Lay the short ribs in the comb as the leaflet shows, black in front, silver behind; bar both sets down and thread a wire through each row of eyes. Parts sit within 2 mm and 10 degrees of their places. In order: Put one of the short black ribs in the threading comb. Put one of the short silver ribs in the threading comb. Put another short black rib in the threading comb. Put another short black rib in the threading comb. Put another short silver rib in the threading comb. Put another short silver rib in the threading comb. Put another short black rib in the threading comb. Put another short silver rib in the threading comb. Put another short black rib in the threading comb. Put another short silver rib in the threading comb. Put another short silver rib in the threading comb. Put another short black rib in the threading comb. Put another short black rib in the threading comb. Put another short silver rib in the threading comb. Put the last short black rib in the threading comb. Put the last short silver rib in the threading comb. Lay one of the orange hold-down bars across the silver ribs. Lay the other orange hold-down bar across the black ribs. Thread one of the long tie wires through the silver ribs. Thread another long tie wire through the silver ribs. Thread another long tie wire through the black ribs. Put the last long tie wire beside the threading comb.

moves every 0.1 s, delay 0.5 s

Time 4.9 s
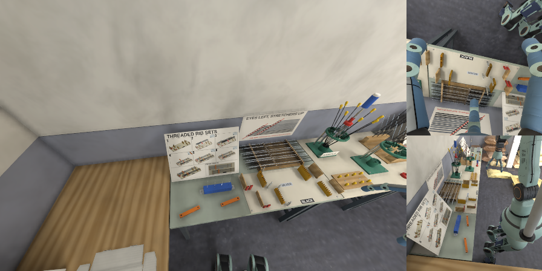C546 R645613277500600500401500514142t500418647i571541647m429541647e573513246 E508546

hold
B499498503
B496492510
B493485520
B489478529
B487472536
B485468541
B485466544
B485467543
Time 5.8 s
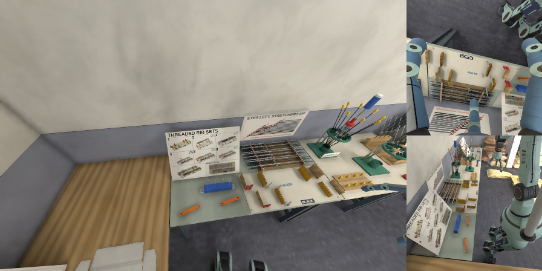C546 R645612277500600500401501514142t500418647i571541647m429541647e573513245 E508546

B486470540
B488474535
B490479528
B493486518
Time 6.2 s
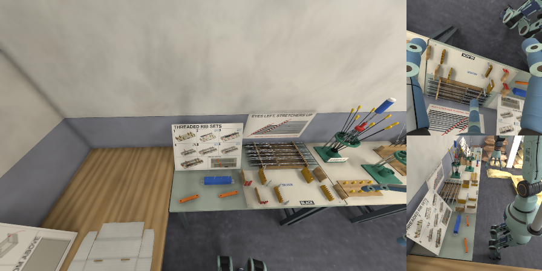C546 R645613277500600500401500514142t500418647i571541647m429541647e572513246 E508546

B497493509
hold
hold
hold
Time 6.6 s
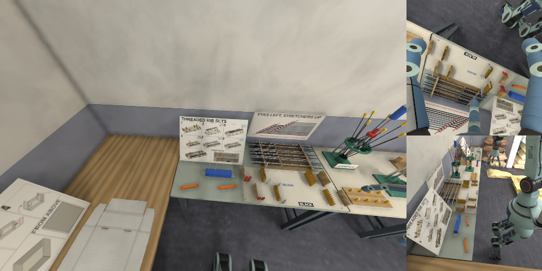C546 R645613277500600500401500514142t500418647i571541647m429541647e572513246 E508546

hold
hold
hold
E499500
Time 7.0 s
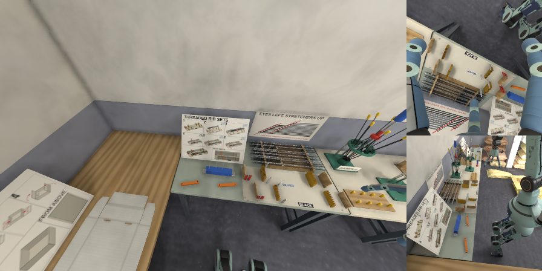C546 R645613277500600500401500514142t500418647i571541647m429541647e573513245 E508546

E486499
E459498
E430497
E412497
E416497
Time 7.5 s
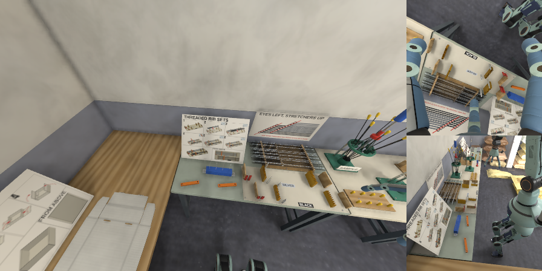C546 R645613277500600500401500514142t500418647i571541647m429541647e573513246 E508546

E440498
hold
hold
hold
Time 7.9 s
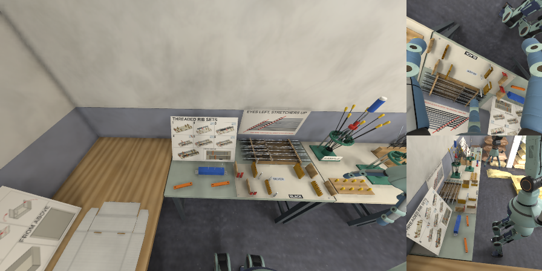C546 R637613296500600500400500501142t500418647i571541647m429541647e570513255 E500546

hold
hold
hold
hold
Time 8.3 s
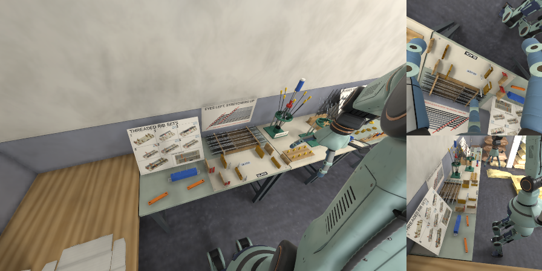C545 R612613333500600500404500472142t500418647i571541647m429541647e560514275 E483545

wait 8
R493501508500517499500t500503500i497498500m503498500
R486501516499535498500t500512500i490494500m510494500
R483502519499541497500i490494500m510494500
R483502519499542497500t500510500i491495500m509495500
R483501518499541497500t500507499i491495499m509495499
R483502519499542498500t500506500i491495500m509495500
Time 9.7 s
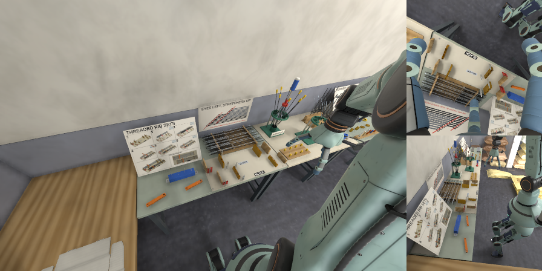C545 R610613335500600500404500470142t500418647i571541647m429541647e559514276 E482545

R483502519500542498500t500505500i490495500m510495500
R483502519499542498500t500506500i490494500m510494500
R483502519498542499500t500507500i490494500m510494500
R484502519498541499500t500508500i490494500m510494500
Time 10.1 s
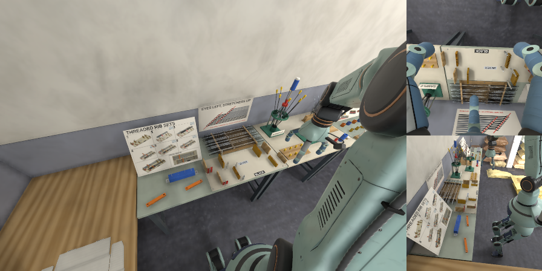C545 R604614342504600498404504526123t500430647i560535647m440535647e558515279 E482545

R485502519498541500500t500508500i490494497m510494497
R484502519497542500500t500508500i490494493m510494493
R484502518497542500500t500509500i490494490m510494490
R484502518498541500500t500508500i489494489m511494489
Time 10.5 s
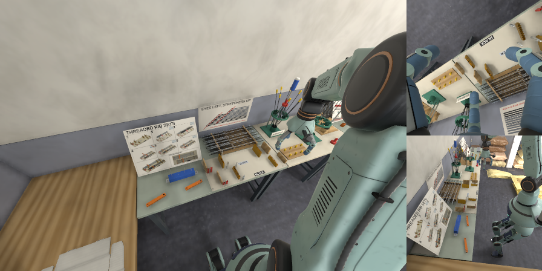C545 R597614350505600493438508578102t500437647i549529647m451529647e558517284 E482545

R484502518498542501500t500512494i490494492m510494492
R485502518498542501500t500512490i490495495m510495495
R485502518498541502500t500512488i492495498m508495498
R484501518499541503500t500512490i489494499m511494499
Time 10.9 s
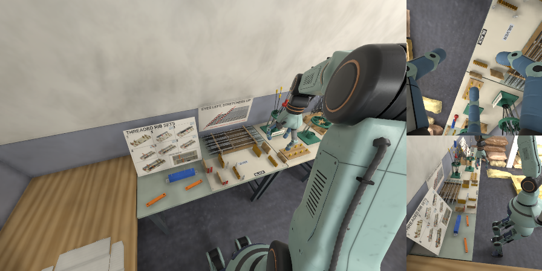C545 R590615359500599488495512599076t500447647i537521644m463521644e559521292 E482545

R484501517499541503500t500509495i494496500m506496500
R485502517499541502500t500507498i496498500m504498500
R485502518499542502500t500505500i497498500m503498500
R484502518499542503500t500505500
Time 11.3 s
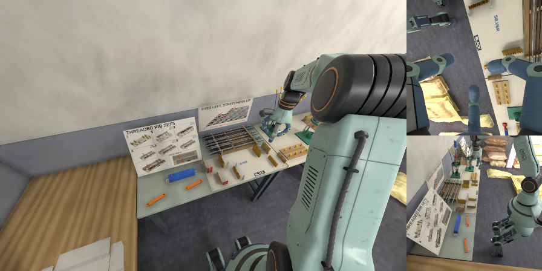C545 R582616367491599487554516583048t500461642i525514633m475514633e560525298 E482545

R483502517500542503500t500507500
R483502517501542503500t500506500
R484501517502542502500t500505500
R484501517502542502500t500502500
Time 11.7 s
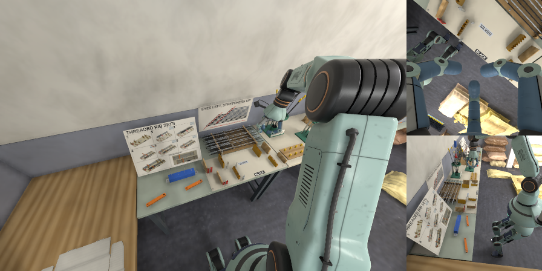C545 R575617374482598493591520536027t500473633i516509633m484509633e560528301 E482545

R483501517502542502500t500503498i495497497m505497497
R483502517502542502500t500503500i499500500m501500500
R483502517503541502500t500503498i496498497m504498497
R483501517503538502500t500501500i502501501m498501501
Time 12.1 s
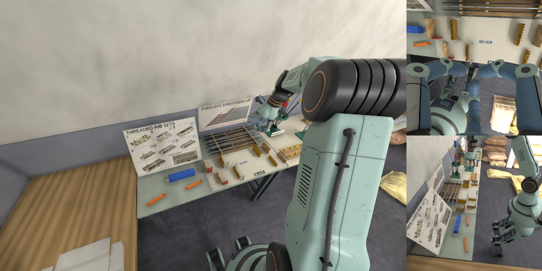C545 R568617383477597506594524475019t500480633i514508633m486508633e558527301 E482545

R489500510502524501500t500500501i502501501m498501501
R497500503500509501500
Rt500500501
R501500500500500500500
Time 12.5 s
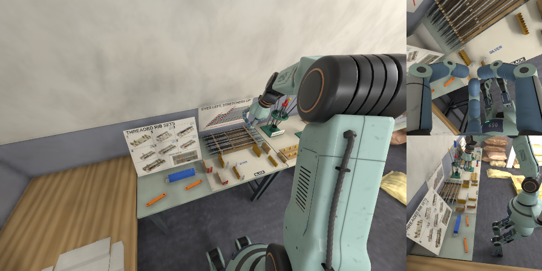C545 R561618391483596521561527426012t500484632i511506631m489506631e554525299 E482545

hold
hold
R500504500
R500510499e500509500
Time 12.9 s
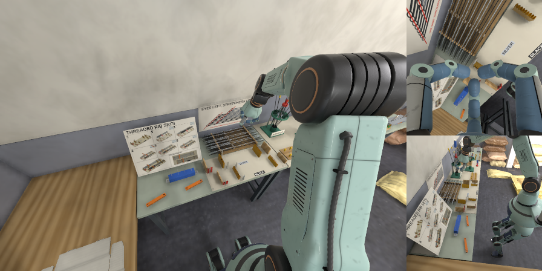C545 R557618395491595528529530409014t500485633i513507632m487507632e551525299 E482545

R500515499e500517499
R500519499e500523499
R501521500e500523500
R500526501e500523501
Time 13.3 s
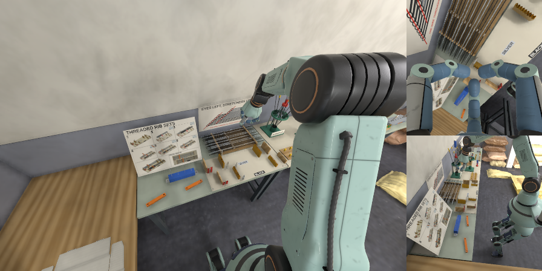C545 R557618395491595528529530409014t500485633i513508632m487507632e551525299 E482545

R500523501e500521501
R500520500e499520500
R500520500e499520500
R500519500e499520500
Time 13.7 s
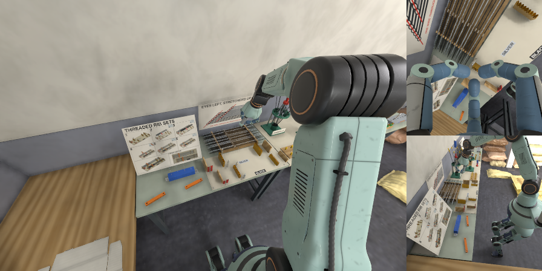C545 R557619395491595528529530409014t500485633i513508632m487507632e551526299 E482545

R500520501e499520500
R500521501e499521501
R500522500e499521501
R500522500e499521501
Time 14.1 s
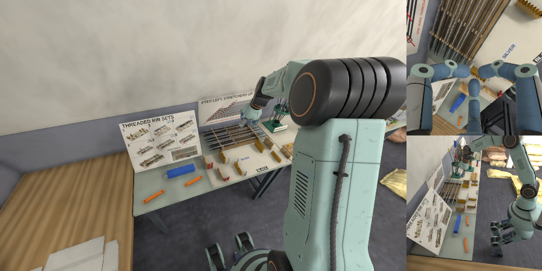C545 R557621395491595528529530409014t500485633i513508632m487507632e551526298 E482545

R500522500e498521501
R499520501e498521501
R499520501e498521501
R500522500e498521501
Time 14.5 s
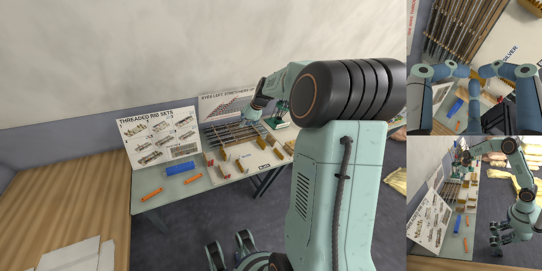C545 R558621394491595528529530409014t500485633i513508632m487507632e551527298 E482545

R500521500e498520500
R500520500e498520501
R500518500e498519500
R500514499e497518498
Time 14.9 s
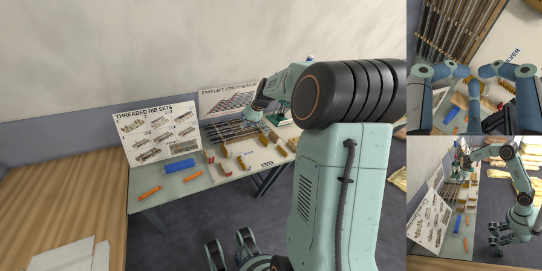C545 R558621392491595528529530409014t500485633i513508632m487507632e551526296 E482545

R500508499e498513497
hold
hold
hold
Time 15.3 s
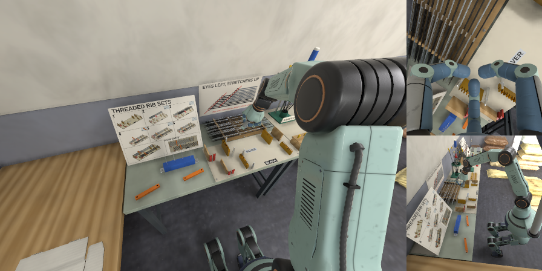C545 R559620390491595529529530409014t500485633i513508632m487507632e551525294 E482545

hold
hold
R497515509t500498499i502501500m498501500
R494530518t500498499
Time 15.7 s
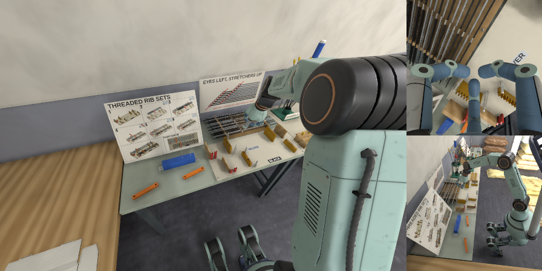C545 R560617387491595529529530409014t500485633i513508632m487507632e551524291 E482545

R492538522t500498500
R492536519
R495532513
R498528507
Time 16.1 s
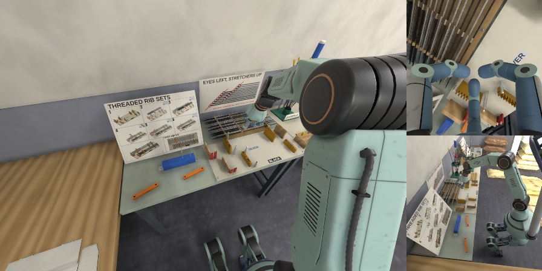C545 R560617387491595528529530409014t500485633i513508632m487507632e551524291 E482545

R499517502501500500500
hold
R500500500
hold
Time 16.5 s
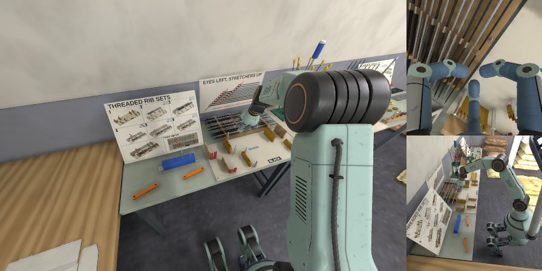C545 R557631395491596528529529409018t500483632i515508632m485508632e551532301 E482545

hold
hold
R500503500
R500506500
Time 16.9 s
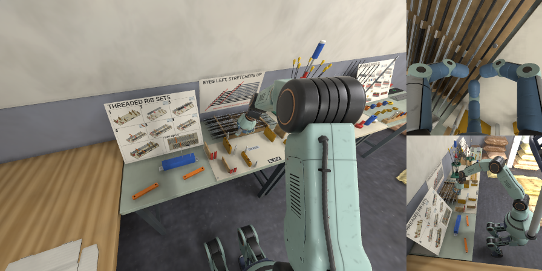C545 R556639397491595529529530409019t500483633i515509632m485508632e551536305 E482545

R500508500
R500507500
hold
R500502500
hold
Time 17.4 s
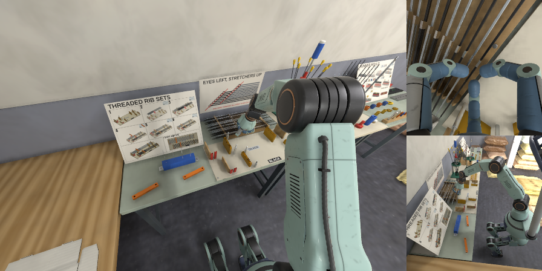C545 R556640397491595529529530409019t500483633i515509632m485508632e551536305 E482545

hold
R500502500t500499501
Rt500504501i496498500m504498500
hold
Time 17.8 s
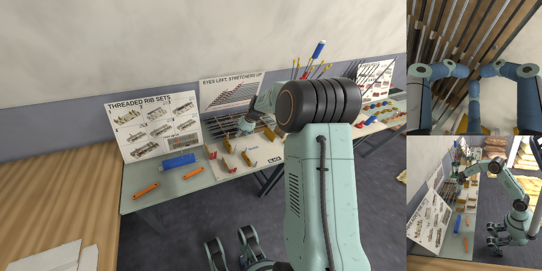C545 R556641397491595529529530409018t500483632i515509632m485508632e551537306 E482545

Rt500504501i496498500m504498500
Rt500504501i496498500m504498500
Rt500503501i496498500m504498500
Rt500498501i496498500m504498500
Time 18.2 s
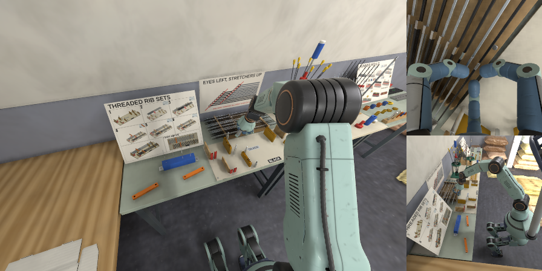C545 R556642397491595529529531409018t500483632i515509632m485508632e551537306 E482545

R500502500i496497500m504497500
Ri496497500m504497500
Ri496497500m504497500
Rt500502500i498498498m502498498
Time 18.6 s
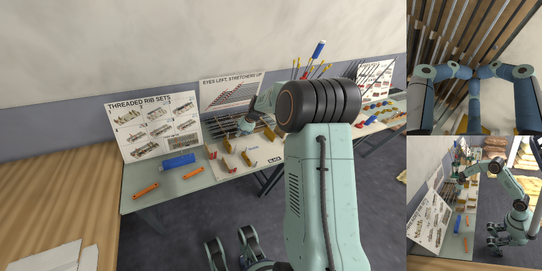C545 R556642397491595529529531409008t500488632i510506632m490506632e551537306 E482545

Rt500503499i496497496m504497496
Ri496497495
R500498501t500504499i495497496m505497496
R500493501
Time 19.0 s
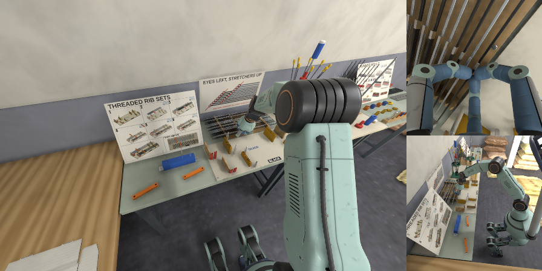C545 R556642397491595529529530409004t500487632i507504633m493504633e551537306 E482545

R500487501
R500481500m505497496
R500474499
R500468499
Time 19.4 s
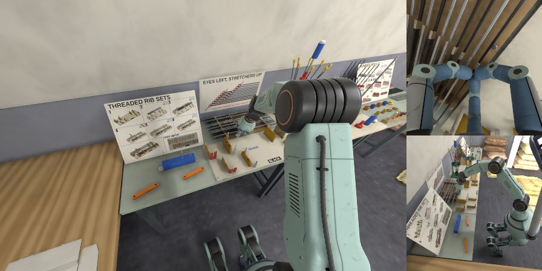C545 R556642397491595529529530409003t500488631i507505633m493505633e551537306 E482545

R501463498499500499500
R501461495497500499500
R505469485496500499500
R511484471494500498500
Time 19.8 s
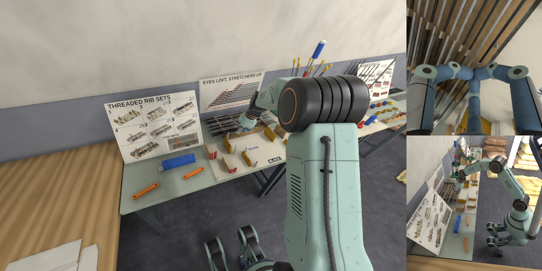C545 R556635397491595529529530409002t500489632i507504633m493504633e551535304 E482545

R516496460494500498500
R518500456
R517504457
R517509458
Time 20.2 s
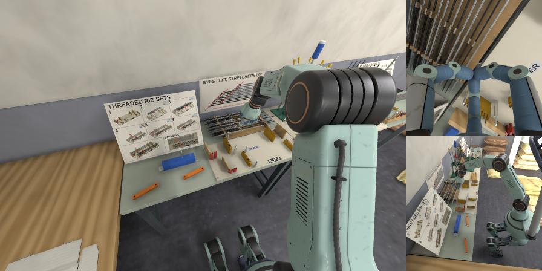C545 R557619395492596527529528409002t500489632i507504633m493504633e551530299 E482545

R515517463
R511526471
R506525482
R502512492
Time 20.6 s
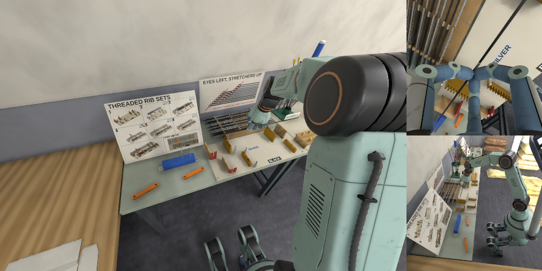C545 R563617378493597522530523407002t500489632i507504633m493504633e551522289 E482545

hold
R500500500
hold
hold
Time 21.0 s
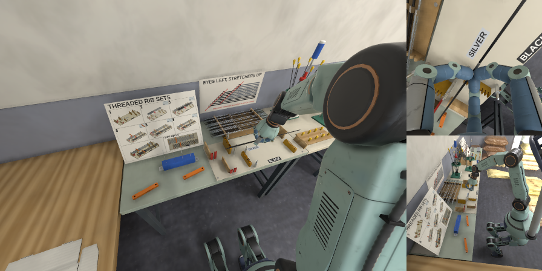C545 R569626364493597521530522407002t500489632i507504633m493504633e551518281 E482545

R500501502499500503500
R500502503497501507500
R500503504497501509500
R499504503498501509500
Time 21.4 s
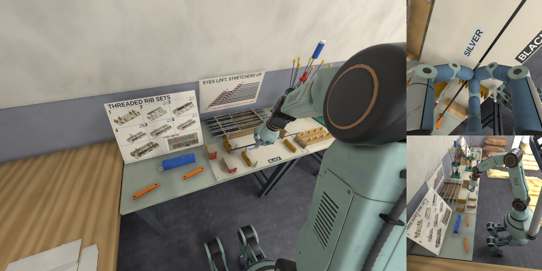C545 R569628363494598521530522407002t500489632i507504633m493504633e551518281 E482545

R500511500498501506500
R501519497
R501521497500500501500
R501517498500500502500
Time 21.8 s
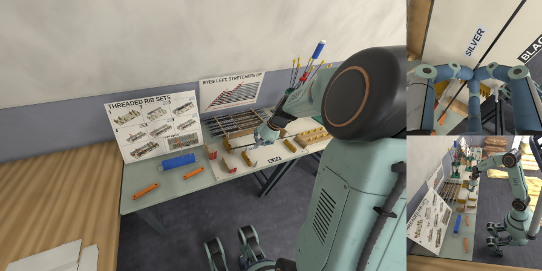C545 R569628363487597518528521406002t500489632i507504633m493504633e552519283 E482545

R501513499
R501510499499500502500
R500506499
R500502500500500501500
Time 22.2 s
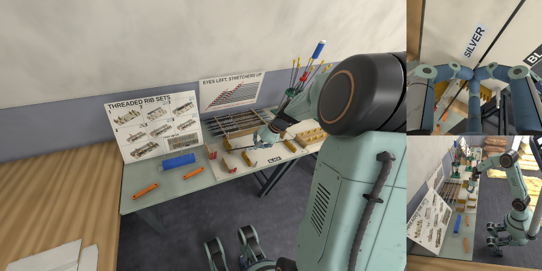C545 R569634363481597516525521406002t500489632i507504633m493504633e555522288 E482545

hold
hold
Rt500501499i497497497m504497496
Rt500498500i502500498m499500497
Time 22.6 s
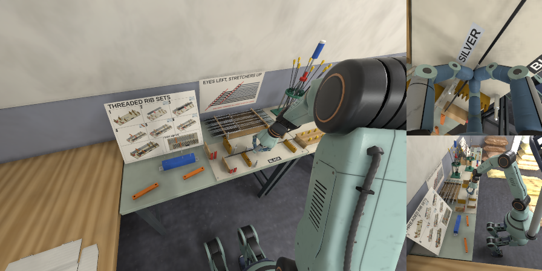C545 R569639363478596516525521405001t500490631i506504632m493504634e556524291 E482545

Rt500494501i507503500m493503499
Rt500493502i509505501m491504500
Rt500494502i510505502m491505501
Ri505503501m495503500
Rt500499500m498501500
